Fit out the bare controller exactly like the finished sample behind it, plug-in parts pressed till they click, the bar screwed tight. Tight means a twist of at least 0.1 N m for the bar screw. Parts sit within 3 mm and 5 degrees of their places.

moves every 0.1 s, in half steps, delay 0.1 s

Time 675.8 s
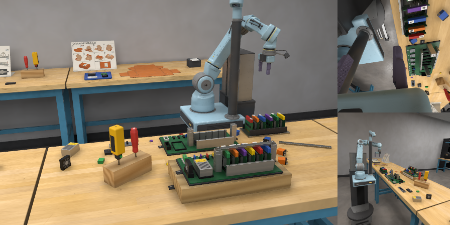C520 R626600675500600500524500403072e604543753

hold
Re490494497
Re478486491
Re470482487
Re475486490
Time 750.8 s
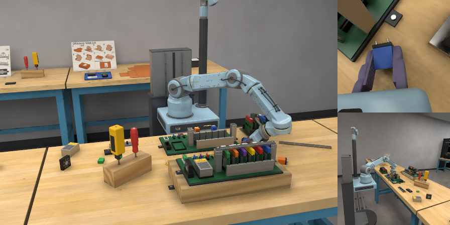C520 R591670623432559544554500584027e584602659

R492428503493492486500
R488412502491490480500e475396536
R484404503488488477500
R484408503486486477500
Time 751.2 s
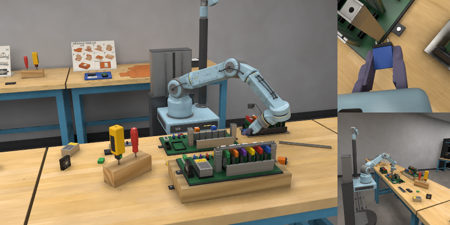C520 R589656623436567537550499587027e581586664

R475426507487484475500
R465442510487482469500
R450462515485480463500e406394541
R439474519485478458500e387396541
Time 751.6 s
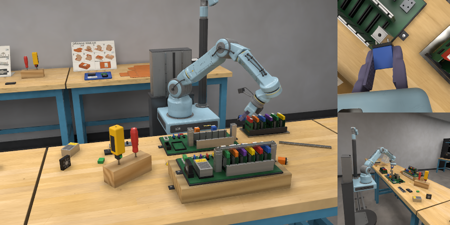C520 R585641625445580525540499592027e569562674

R432486524486476454500e375406544
R433494526487476450500e379420547
R433498528489474449500e387434552
R431500528492474448500
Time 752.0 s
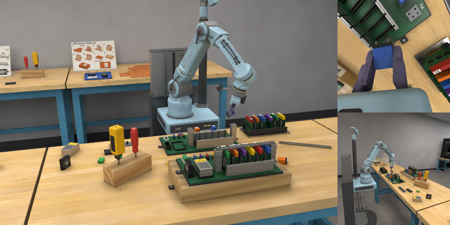C520 R570636630476597506522499598027e544542683

R433504528495476449500
R440506523497478455500
R448510522498478458500
R452518521501480460500
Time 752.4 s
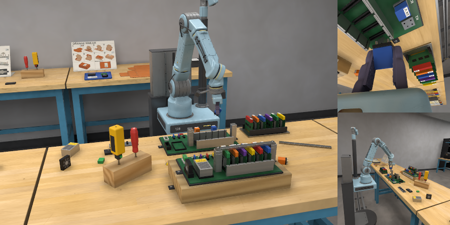C520 R556637636512599501503499600027e524534692

R454526520501482461500
R465544516504482463500
R474562516505480460500
R481570511505482465500
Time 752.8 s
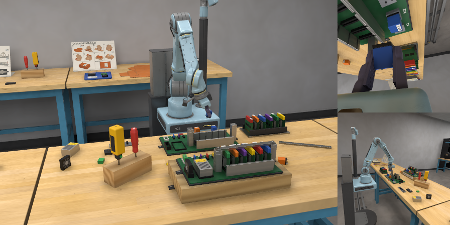C520 R546643640539592505488499599027e512534689

R486566509503486473500
R494556506503492484500
R496542501502496493500
R499522503
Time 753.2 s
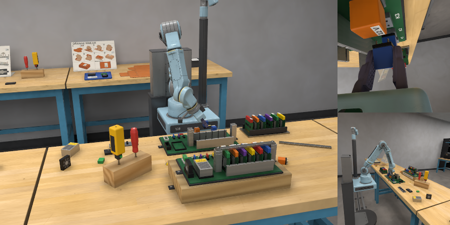C520 R543657642556582513478500597027e499544672

R500508500
hold
hold
R503502501
